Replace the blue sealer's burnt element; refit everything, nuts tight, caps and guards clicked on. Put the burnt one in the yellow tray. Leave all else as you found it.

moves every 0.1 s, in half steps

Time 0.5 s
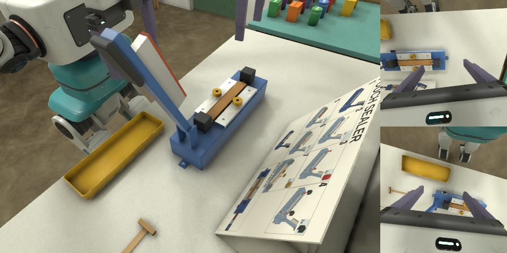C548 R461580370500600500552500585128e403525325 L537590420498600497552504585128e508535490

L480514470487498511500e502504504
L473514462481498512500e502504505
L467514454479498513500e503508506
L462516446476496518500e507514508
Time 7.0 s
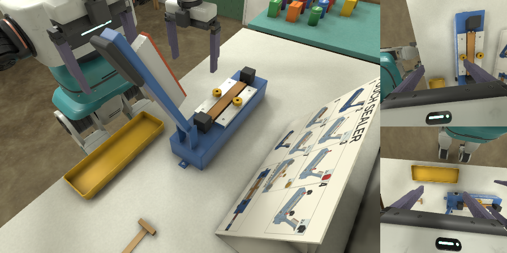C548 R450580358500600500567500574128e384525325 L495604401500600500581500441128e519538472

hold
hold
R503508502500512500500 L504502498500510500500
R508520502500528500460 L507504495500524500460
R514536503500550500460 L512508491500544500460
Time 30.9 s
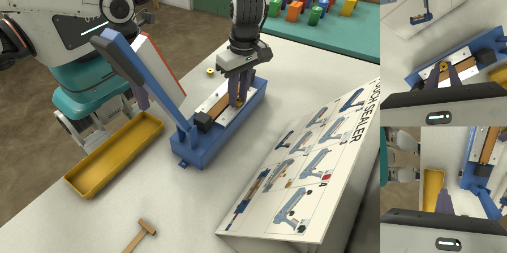C548 R461610362500600500579500438000e396520333 L526623377500600500417500445026e522554453

L502500501500412500500
L502500501500394500500e496486500
L502500501500390500500
L502500501500388500500e496486500
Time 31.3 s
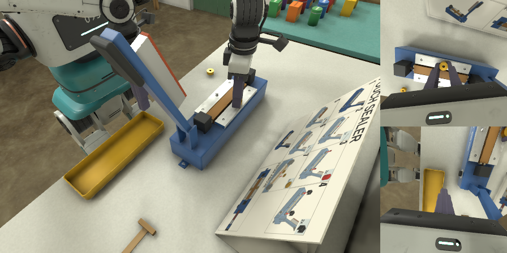C548 R461610362500600500579500438000e396520334 L526623377500600500481500402026e521551452

L503500502500388500500
L503500502500390500500e495486497
L502500504500390500500
L502500504500388500500e495484497
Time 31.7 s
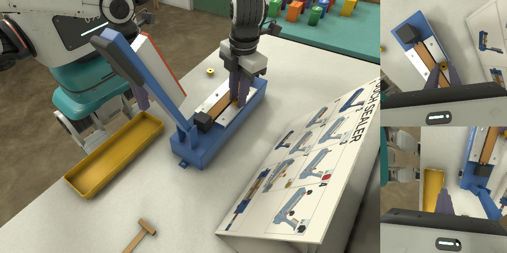C548 R461610362500600500579500438000e396520334 L526623377500600500552500414026e520548452

L502500504500388500500
L501500503500390500500e493484496
L501500503500390500500
L501500503500388500500e492484498
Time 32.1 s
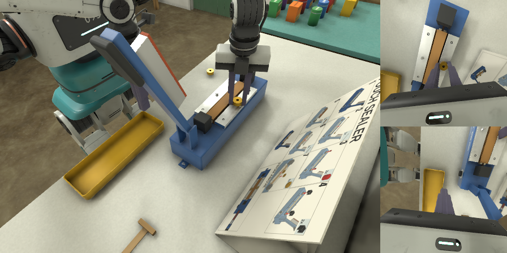C548 R461610362500600500579500438000e396520333 L526623377500600500600500492026e519545451

L501500503502388501500
L501500503500390500500e491482495
L501500503500398500513
L501500503500436500500
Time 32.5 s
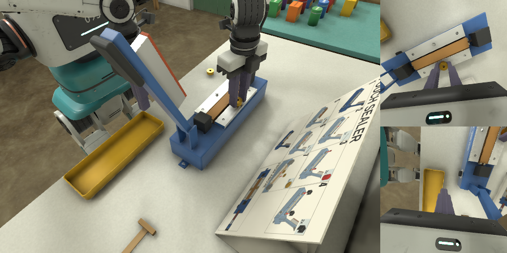C548 R461610362500600500579500438000e396520334 L526623377500600500577500563026e517541450

hold
L501500503500496500500
hold
L504500505
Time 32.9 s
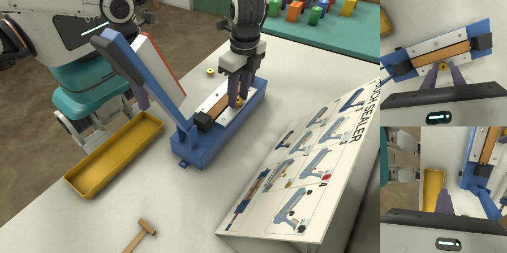C548 R461610362500600500579500438000e396520334 L526623378500600500574500567039e517541451

L510500506
L517498498
L522500485e496504482
L530500487e496506482
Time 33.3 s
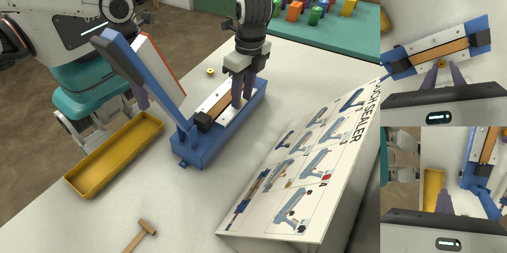C548 R461610362500600500579500438000e396520333 L529623376499600500575501567039e517542449

L536502497e500508491
L536502513e504506505
L531502527e506500515
L516502532
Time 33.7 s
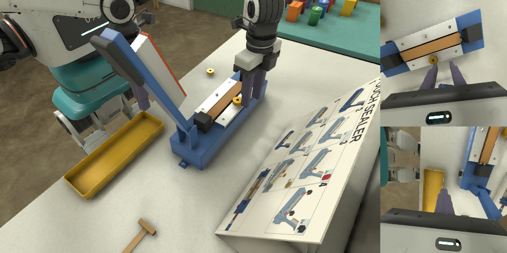C548 R461610362500600500579500439000e396520333 L536623378500600499574501567039e517543450

L504502534
L490502534
L478502531
L474502526
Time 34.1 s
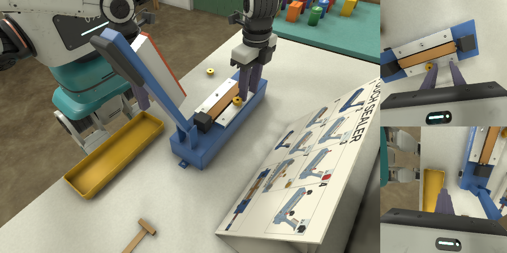C548 R461610362500600500579500439000e396520333 L534623385501600500574500567038e519541457

L474500522
L470500513
L469500503
L467502488501502503500
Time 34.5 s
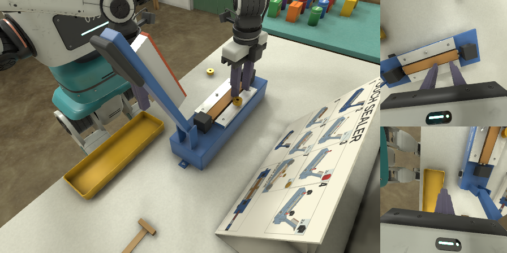C548 R461610363500600500579500438000e396520333 L528623387501600500574499567038e519540460

L472502477
L482502471e492496473
L495500465e490496469
L511500465
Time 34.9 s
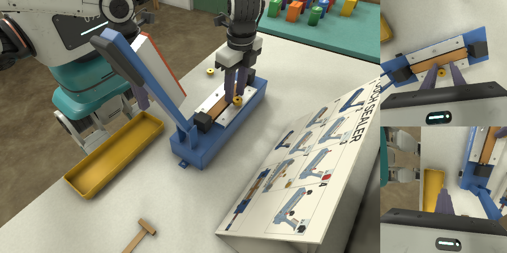C548 R461610362500600500579500438000e396520334 L524623382499600501575500566039e517539455

L525500468
L528500475
L528500479
L533500486
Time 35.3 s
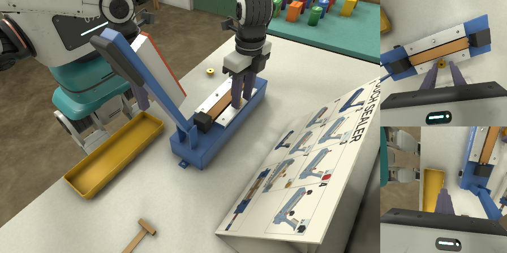C548 R461610362500600500579500438000e396520334 L529623376499600500575501566039e517542449

L536500497
L539500513
L534502526
L518502533
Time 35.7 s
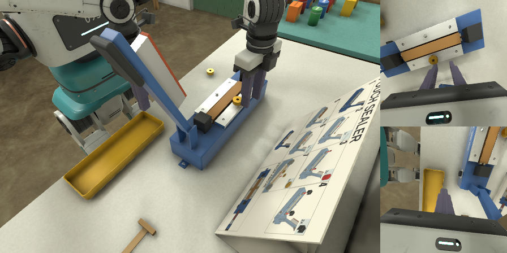C548 R461610362500600500579500438000e396520333 L536623378500600499574501567039e518543450

L505502535
L489502535e503488527
L478502531e501486526
L474502526e501488523
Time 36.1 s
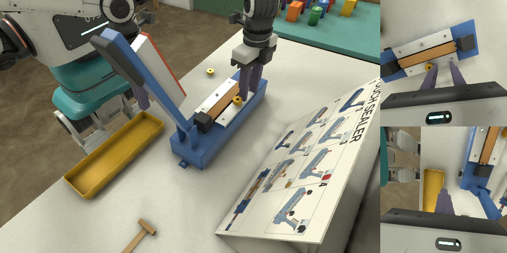C548 R461610362500600500579500439000e396520334 L534623385500600500574500567038e519541456

L474502522
L472502514
L466500504
L465500489
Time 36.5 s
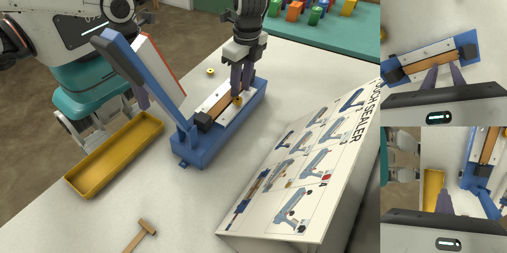C548 R461610363500600500579500438000e396520333 L528623387500600500574500567038e519539460

L473500478
L485502473
L495502468
L511500465
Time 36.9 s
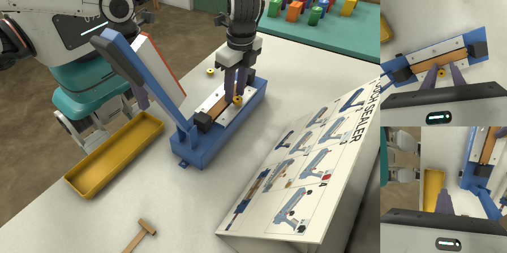C548 R461610362500600500579500438000e396520334 L524623382499600501575500566039e517540455

L522500469
L514500480
L501500487
hold
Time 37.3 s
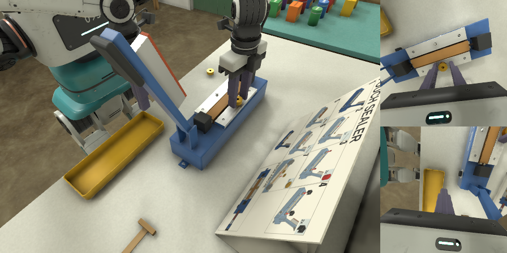C548 R461610362500600500579500438000e396520334 L526623378499600501575500566039e517541450

L499500497
hold
hold
L500500500500542500500e501500503
L500500500500584500500
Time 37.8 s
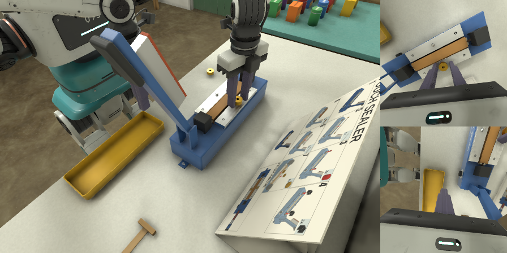C548 R461610362500600500579500438000e396520333 L526623377500600500587500548039e517541450

L500500500500596500500
L500500500500598500500e506512506
L500500500500598500500
L500500500500598500500
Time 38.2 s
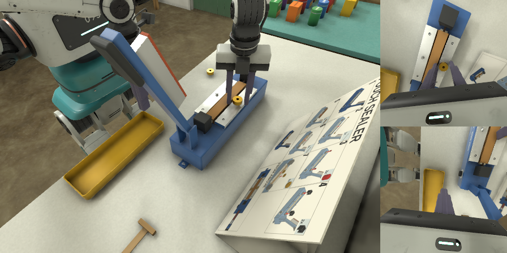C548 R461610362500600500579500438000e396520333 L526623377500600500599500485039e519545451

L500500500500598500500e505512503
L500500500500598500500
L500500500500598500500e503508502
L502500501500598500500
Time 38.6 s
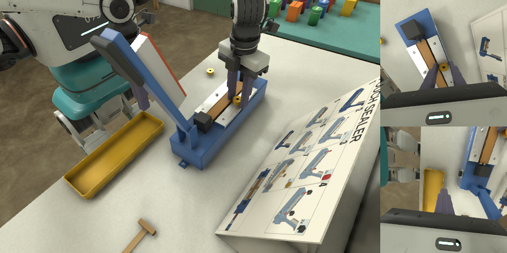C548 R461610362500600500579500438000e396520333 L526623378500600500555500416039e520547452

L500500500500598500500
L500500500500598500500e505512503
L500500500500598500500
L500500500500598500500e503510502
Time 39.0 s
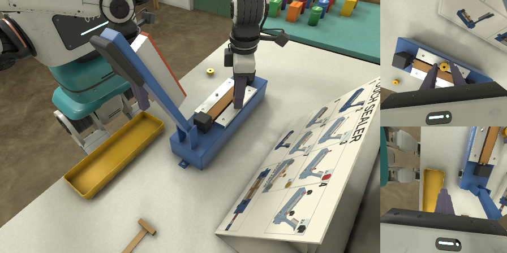C548 R461610362500600500579500438000e396520333 L526623378500600500483500402039e521550452

L500502500500598500500
L500500500500598500500e502508504
L500500500500598500500
L498500499500592500500
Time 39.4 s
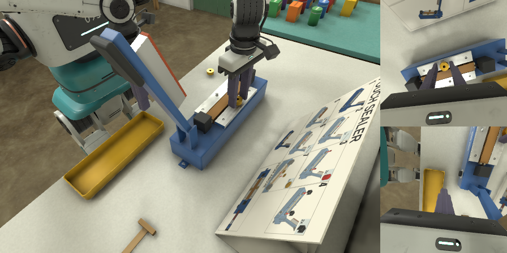C548 R461610362500600500579500439000e396520333 L526623378500600500420500439039e522553453

L498500499500558500500e502504501
L500500500
hold
L500502500500500500461
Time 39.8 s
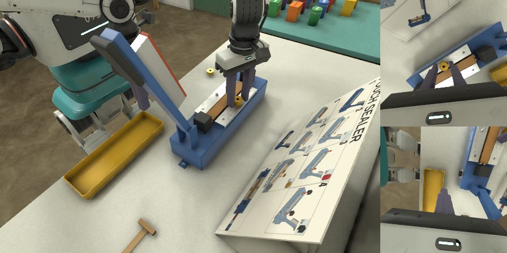C548 R461610362500600500579500438000e396520333 L526623377501600500411500454039e522553453

hold
L500500500
hold
L502498501500492500500
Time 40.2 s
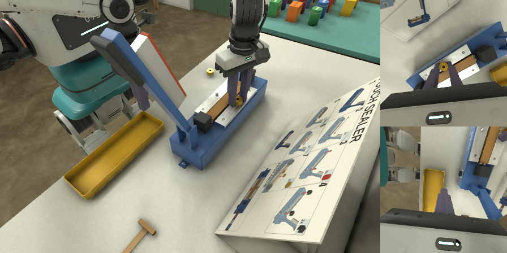C548 R461610362500600500579500438000e396520333 L526623377500600500411500453027e522553453

L502498501500452500500
L502498501500412500500e496488500
L502498501500394500500
L502498501500390500500e496486500
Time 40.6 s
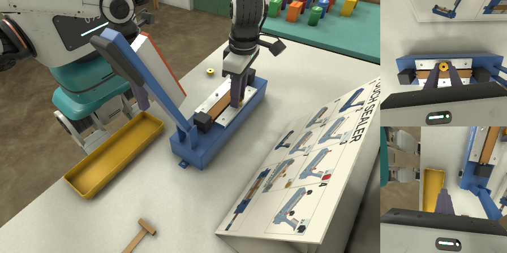C548 R461610362500600500579500439000e396520334 L526623377500600500458500409027e521552452

L502498501500388500500
L503498502500388500500e496486500
L503498502500390500500
L503498502500390500500e494482499
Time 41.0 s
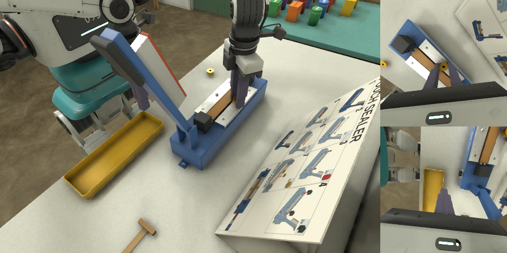C548 R461610362500600500579500438000e396520334 L526623377500600500539500408027e520549452

L502498504500388500500
L502496504501388498500
L502496504501388498500e493484496
L502496504500390500500
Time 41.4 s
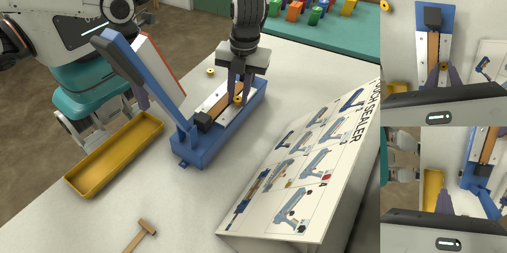C548 R461610362500600500579500438000e396520333 L526623377500600500595500468027e519546451

L502496504500390500500e492480498
L502496504503388499500
L500496504502388501500e490480497
L500496504500390500500
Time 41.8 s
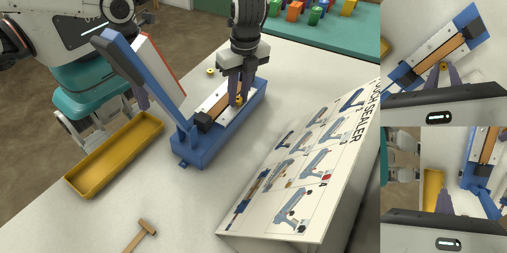C548 R461610362500600500579500438000e396520334 L526623377500600500592500539027e517542451

L500496504502390501500e489478496
L500496504502390501500e493488496
L500496504502388501500
L500494504502388501500
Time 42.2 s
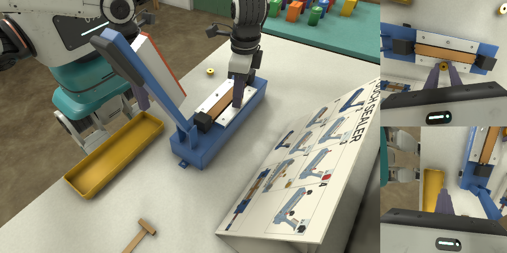C548 R461610362500600500579500438000e396520333 L526623377500600500532500595027e516540450

L499494502500390500500e502502501
L499494502500390500500
L499494502500390500500e502500501
L499498502500390500500
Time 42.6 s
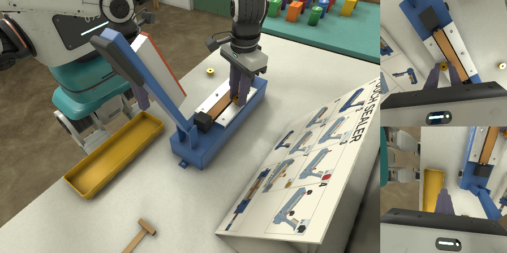C548 R461610362500600500579500438000e396520334 L526622377500600500442500582027e516539451

L500502500500390500500
L500500500500398500500
L500498500500438500500
L500498500500478500500
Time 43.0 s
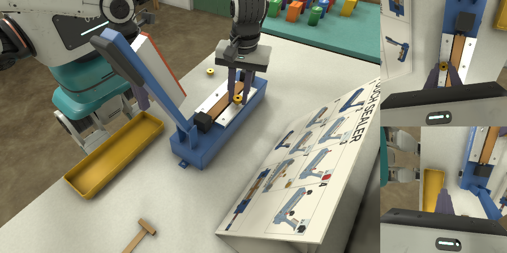C548 R461610362500600500579500438000e396520333 L526622378500600500406500535027e515538450

L500500500
hold
L500498500
L500486500
L502472501500504500500e493486505
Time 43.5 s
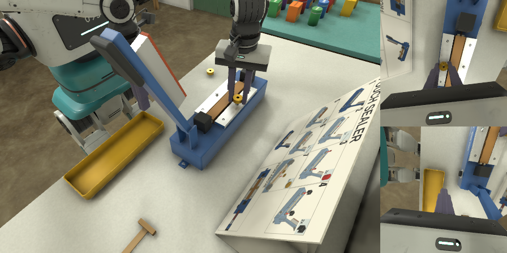C548 R461610362500600500579500438000e396520333 L526621377500600500406500535027e515537450

L509468512500518500500e497488514
L517470526500536500500e505494528
L531476543500560500500e515504543
L542480556502580501500e520510555
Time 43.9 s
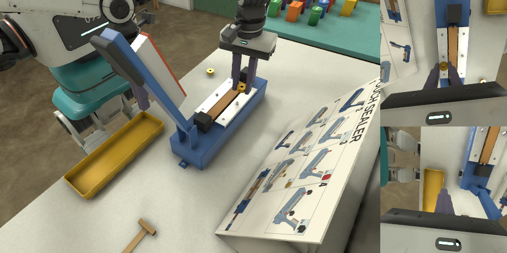C548 R461610362500600500579500438000e396520333 L530615383500600499419501559027e516536456

L547486563502588501500e520516557
L547492563500590500500e519518556
L547496563500590500500e515520555
L548498562502590501500e512520548
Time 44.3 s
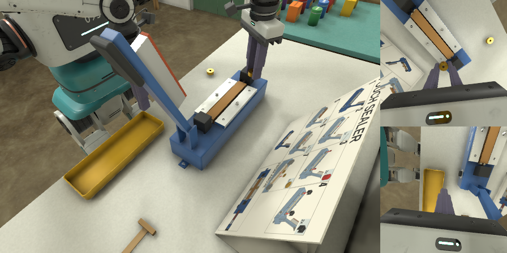C548 R461610362500600500579500438000e396520333 L540612397500600499475501597027e520540470

L548500562503592499500e510522547
L547502563501592498500e510524547
L545506562500590500500e506522547
L545510562500590500500e504520541
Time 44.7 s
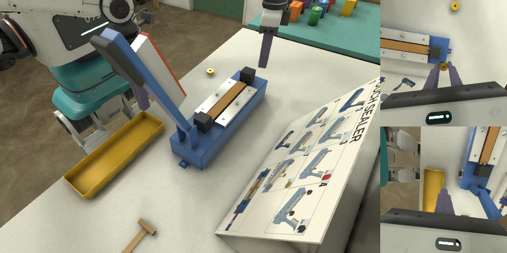C548 R461610362500600500579500438000e396520333 L551613411499600500543501590027e522545480

L547512563501592498500
L548514562501592498500
L548518562500590500500
L547522563500590500500e500520532
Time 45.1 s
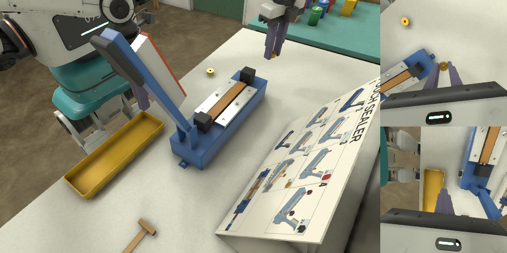C548 R461610362500600500579500438000e396520333 L561616425499600500591501542027e522551489

L547528563501592498500e499520530
L546536561501592498500e499524527
L546548561501590498500e500528525
L545560558500586500500e500530521
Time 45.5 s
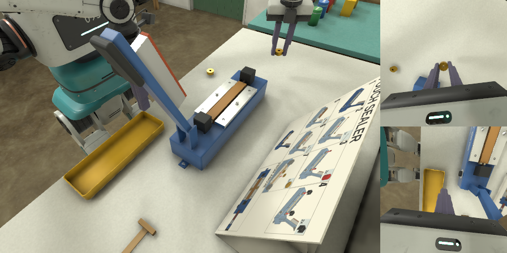C548 R461610362500600500579500438000e396520333 L571625439500600500597501475027e522556495

L535572547500570500500e501530514
L525578533501548498500e502530508
L513564517499526497500e502520505
L503542506498510499500
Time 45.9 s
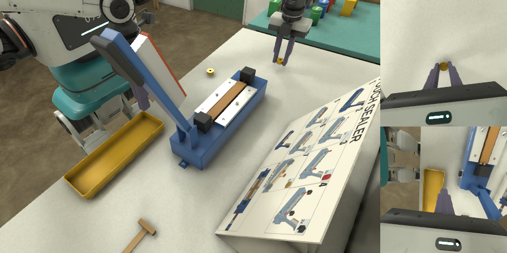C548 R461610362500600500579500438000e396520333 L577639446500600501581501441027e523562497

L500526500
L498520499
hold
L500502500
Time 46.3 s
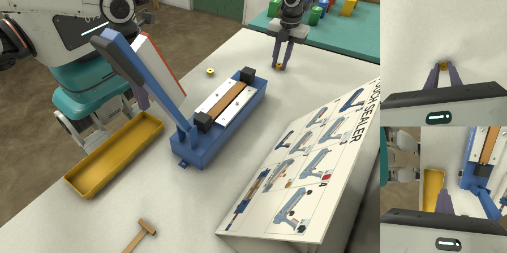C548 R461610362500600500579500438000e396520333 L577645447500600500579500439027e523564497

hold
hold
L500500500500500500516
hold
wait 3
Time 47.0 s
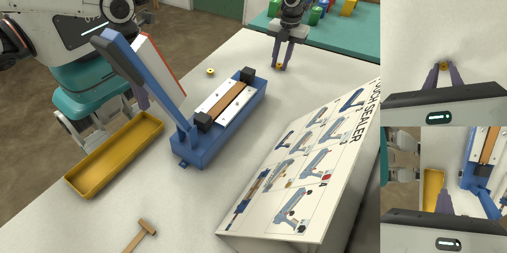C548 R461610362500600500579500438000e396520333 L577645447500600500579500439031e523564497

hold
R502500501 L500498500
R509502512 L500486500
R519504527 L498470499
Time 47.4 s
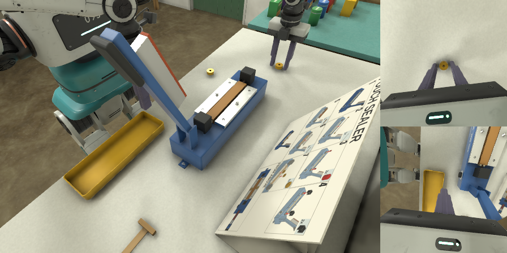C548 R463610364500600500579500438000e397520334 L577643447500600500579500439043e523563497

R537508548 L496460495
R549514567 L487452490500500500460
R554520567 L465448476502500501460
R553524553 L445446460502500501460
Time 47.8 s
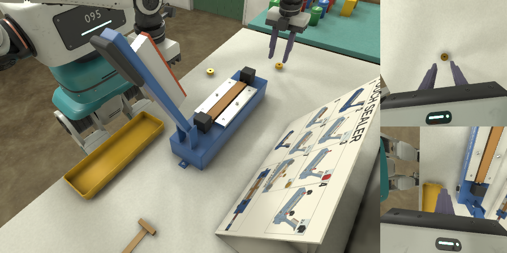C548 R473614378499600500579501439000e410522342 L572632443500600500579500439035e522560499

R557526514 L432448450e495476502
R562524475 L427452447500500500476e495472497
R567520451e531534499 L425456446
R566516443e529536498 L424458443
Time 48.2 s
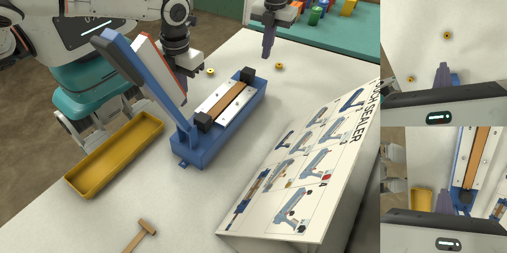C548 R487618372499600500579501438000e420529345 L556621431501600501579499439000e521555498

R552512456e523530499 L421462444
R533506470499498497500 L420466443
R515502486 L420468443
R506500494 L421474444
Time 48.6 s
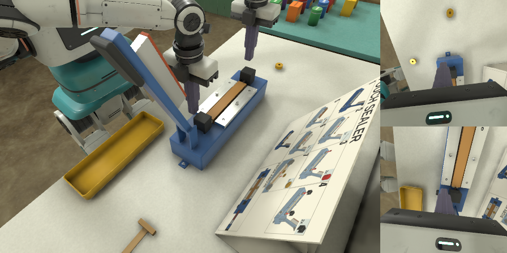C548 R493620367500600500579500439000e424534345 L540614420501600501579500439000e521550492

L434490451
L448508462
L471522479
L491530492e502504497
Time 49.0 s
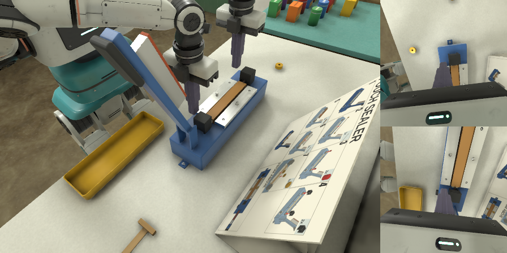C548 R494620366500600500579500439000e424534345 L528616411501600501579500439000e522548486

L500528500e500502500
L500520500
hold
hold
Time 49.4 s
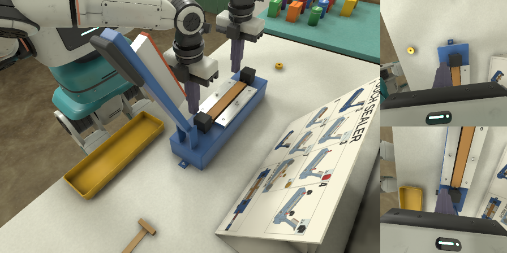C548 R494620366500600500579500439000e424534345 L528620411500600501579500439000e522548486

hold
R500508500 L501508498
R500518500500502500500 L501518498500502500500
R499528502 L500526500
R499530502 L500530500
